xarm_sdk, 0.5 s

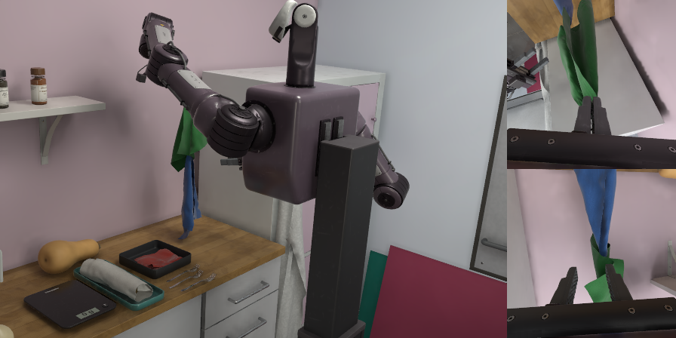R 481 -225 1206, 96 21 -20, -21 98 0, 40. L 619 -137 1434, 2 -69 -73, 92 -27 28, 2. Base. Camera -739 1156 1708, 60 -75 -27, -77 -64 6
right.set_servo_cartesian([481.0, -225.0, 1206.0, -179.4, 78.6, -167.3])
right.set_gripper_position(306)
left.set_servo_cartesian([619.4, -136.7, 1433.7, 159.0, 39.0, 60.0])
left.set_gripper_position(13)
base.move(0.0, 0.0, 0.0)

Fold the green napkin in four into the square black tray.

right.set_servo_cartesian([478.4, -224.7, 1219.1, -179.5, 79.5, -166.0])
left.set_servo_cartesian([619.4, -136.6, 1448.5, 158.7, 39.4, 59.8])
left.set_gripper_position(22)
base.move(0.0, 0.1, 0.0)
